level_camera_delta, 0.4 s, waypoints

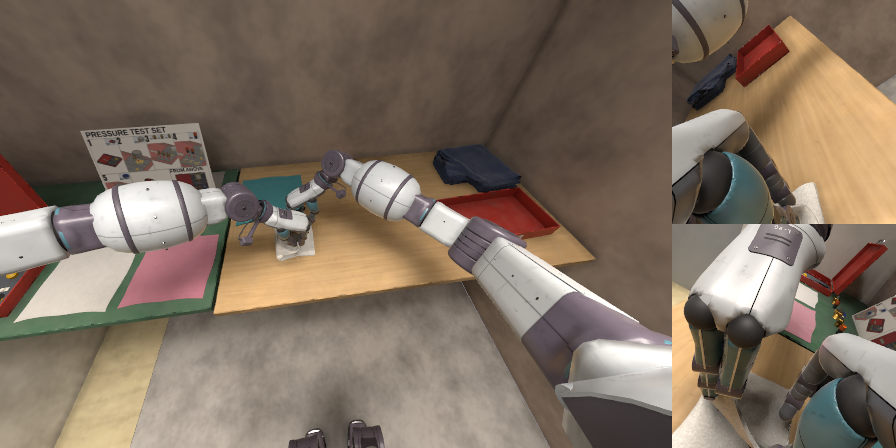R -124 630 533, -9 99 -10, -99 -10 -11, 15, tips 21 33 153, 23 83 155, 9 54 93. L -125 626 445, 1 99 10, -96 4 -27, 0, tips 22 -44 154, 25 -65 155, 9 -56 78. Base. Camera 699, 0 77 64, 100 0 0

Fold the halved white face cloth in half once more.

R500498502500500500509t500494500i499506500m500500500 L495493499t501482494i502517494m500500500 B500500500
